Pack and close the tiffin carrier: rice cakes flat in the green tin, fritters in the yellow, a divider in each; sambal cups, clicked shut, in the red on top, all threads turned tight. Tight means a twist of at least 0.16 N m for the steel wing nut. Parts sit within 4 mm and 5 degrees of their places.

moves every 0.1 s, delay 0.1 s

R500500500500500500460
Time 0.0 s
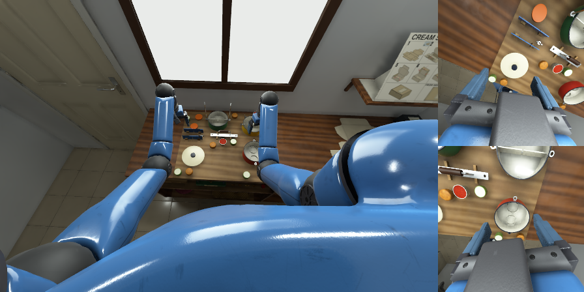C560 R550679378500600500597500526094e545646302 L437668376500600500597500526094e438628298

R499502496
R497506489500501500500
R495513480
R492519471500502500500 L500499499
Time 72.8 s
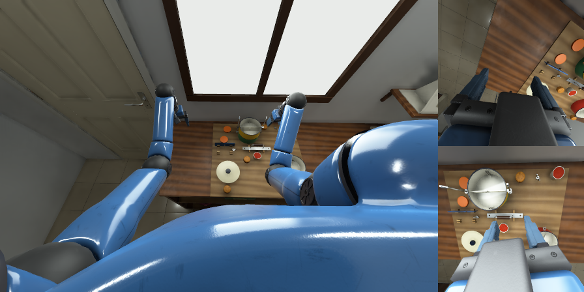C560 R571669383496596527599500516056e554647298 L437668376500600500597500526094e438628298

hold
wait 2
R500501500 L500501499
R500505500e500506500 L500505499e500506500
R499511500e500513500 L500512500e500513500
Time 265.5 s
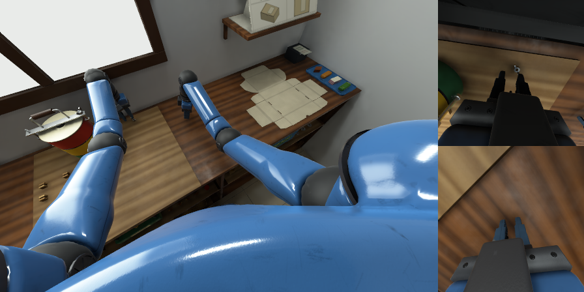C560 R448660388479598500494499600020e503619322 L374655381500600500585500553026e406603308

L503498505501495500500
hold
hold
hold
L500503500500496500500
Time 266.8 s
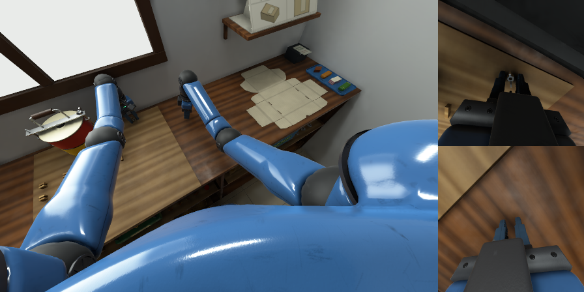C560 R448660388479598500494499600020e503619322 L375664383501600500568500573026e406601310

L500499500500500501474
hold
hold
hold
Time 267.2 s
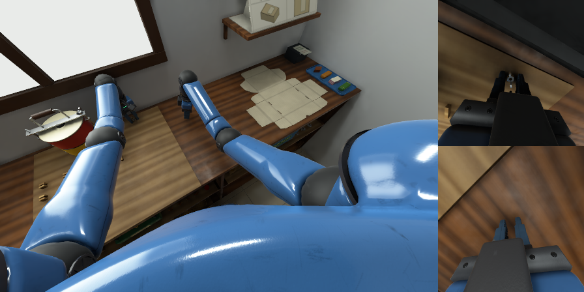C560 R448660388479598500494499600020e503619322 L375663383500600500568500573015e406601310

hold
hold
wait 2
L501494499
L502488496
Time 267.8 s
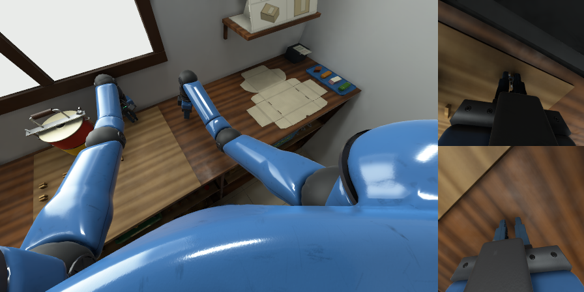C560 R448660388479598500494499600020e503619322 L375663383500600500568500573013e406601310

L506489490
L510493484
L511495484
L508497487
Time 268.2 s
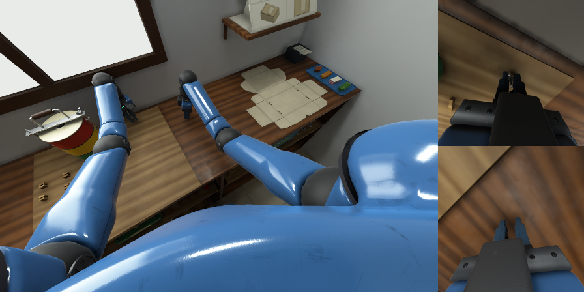C560 R448660388479598500494499600020e503619322 L378659378500600500568500573013e409612305

L505499492
hold
hold
hold
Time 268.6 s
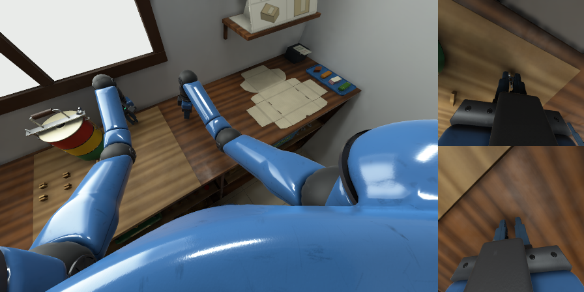C560 R448660388479598500494499600020e503619322 L380658376500600500569500573013e410615303

L500499500
R500497499 L500496500
R500492499e500493500 L500492500e499493500
R500487500e500487500 L500488500e500487499
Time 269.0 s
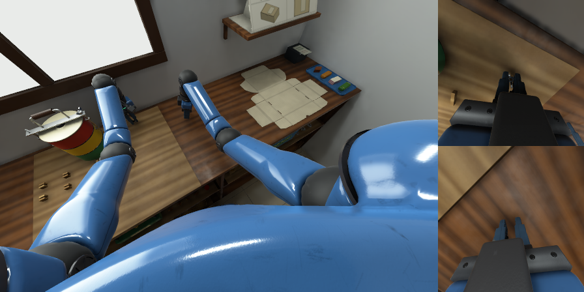C560 R448660388479598500494499600020e503619322 L380658376500600500569500573013e410614303

R501483500e500482500 L500484499e500482499
R501480499e500480500 L500480499e500480499
R500476499e500478500 L500475500e499478500
R500474500e499478501 L500473500e499478501
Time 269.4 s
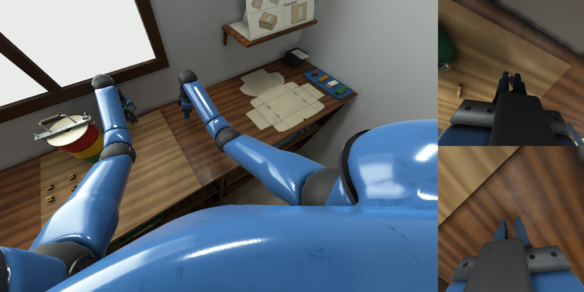C560 R448660388479598500494499600020e503619322 L380658376500600500568500573013e410614303

R500476500e500479501 L500476500e499479500
R500479500e500480500 L500480500e500480500
R500480500e500480500 L500480499e500480500
R500479500e500480500 L500479499e500480500
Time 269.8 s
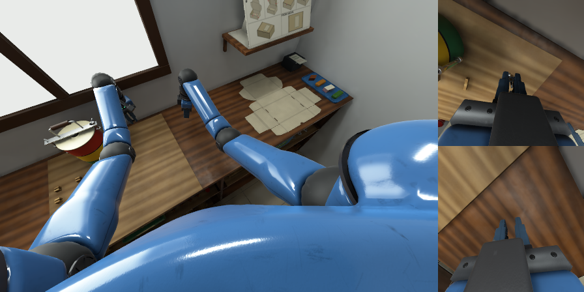C560 R448659388479598500494499600020e503619323 L380657376500600500569500573013e410614303

R500480499e500480500 L500480500e500480500
R500480499e500480500 L501480500e500480500
R500480500e500480500 L501480500e500480500
R500479500e500480500 L500479500e500480500
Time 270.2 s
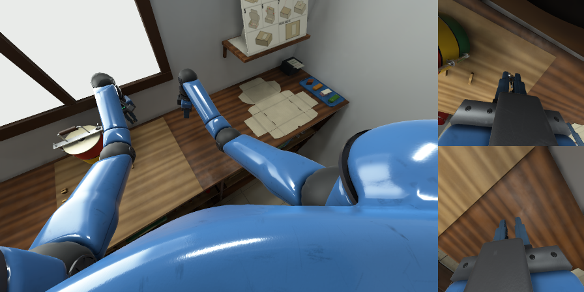C560 R448658388479598500494499600020e503619323 L380657376500600500569500573013e410614304

R501480500e500480500 L500480500e499480500
R500481500e500480500 L500480499e500480499
R500480499e500480500 L500480499e500480499
R500479499e500480500 L500479500e500480500
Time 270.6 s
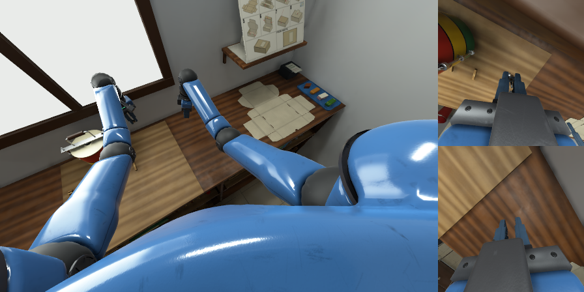C560 R448659388479598500494499600020e503619323 L380657376500600500569500573013e410614303

R500479500e500480500 L500479500e499480500
R500479500e500480500 L500479500e500480500
R500480500e500480500 L500480500e500480500
R500480500e500480500 L500480500e500480500
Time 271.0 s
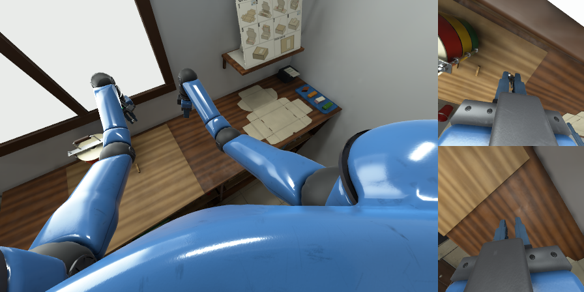C560 R448658388479598500494499600020e503620323 L380657376500600500568500573013e410615304

R501481500e500481500 L501481499e500481499
R501480499e500481500 L501480499e500481499
R500480499e500480500 L500480500e500480500
R500481500e500480500 L500481500e499480500
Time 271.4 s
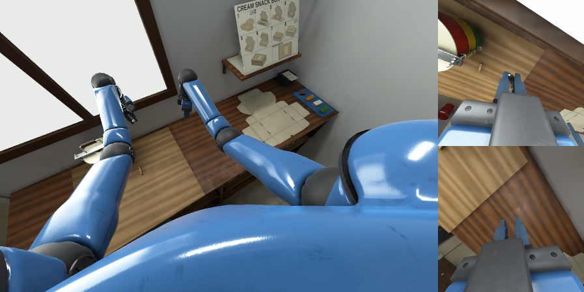C560 R449658388479598500494499600020e503620323 L380657376500600500569500573013e410615303

R500485500e500481499 L500485500e500482499
R500490500e501486499 L500490500e500487499
Re500494499 Le500494499
hold
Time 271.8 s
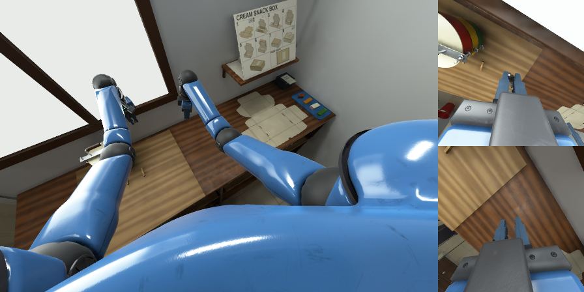C560 R448660388479598500494499600020e503619323 L380659376500600500568500573013e410614304

R500499500
hold
hold
L498499496500495499500
